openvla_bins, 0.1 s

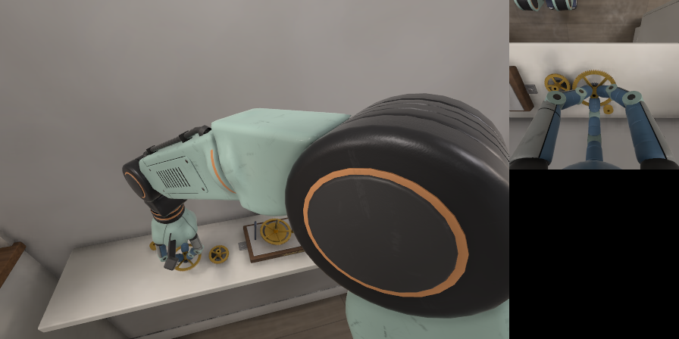R -168 200 535, 0 77 63, -96 -18 23, 8, tips 0 -12 147, 11 7 146, -10 7 147. Base. Camera 557, 0 -78 -63

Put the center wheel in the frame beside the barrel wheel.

144 118 127 128 128 128 0 128 130 127 127 127 127 129 127 126 128 128 128
